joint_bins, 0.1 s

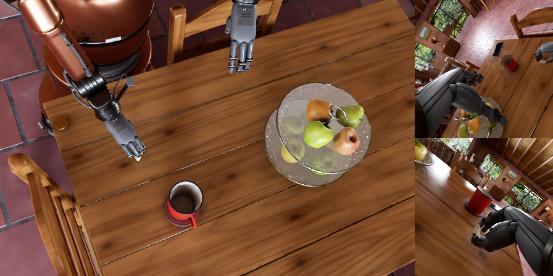R joints -18 67 -4 103 -9 -40 3, 538 105 855, 20 37 -91, 89 32 33, 20, tips 13 22 104, 17 55 105, 4 53 104, -10 49 102. L joints 7 -3 -6 118 -19 25 -5, 432 304 1142, 0 0 -100, -100 0 0, 81, tips 13 10 103, 18 -89 104, 3 -89 105, -11 -90 102. Torso joints 149. Camera 958 55 1976, -35 19 -92, 12 98 16

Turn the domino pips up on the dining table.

136 130 134 127 123 127 136 14 128 128 128 128 128 128 128 128 128 128 128 128 128 128 128 128 128 128 128 255 128 128 128 128 128 128 128 128 128 128 128 128 128
